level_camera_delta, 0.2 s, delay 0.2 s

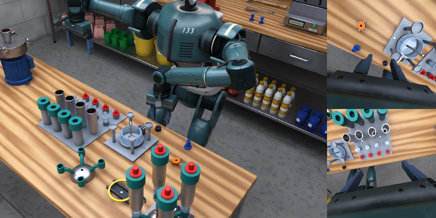R -332 630 1233, 0 100 0, -81 0 59, 110. L 20 810 982, 0 100 0, -93 0 36, 51. Base. Camera 949, 2 61 79, 100 -4 0

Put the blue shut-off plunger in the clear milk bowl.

R500500500 L582540494500483499484
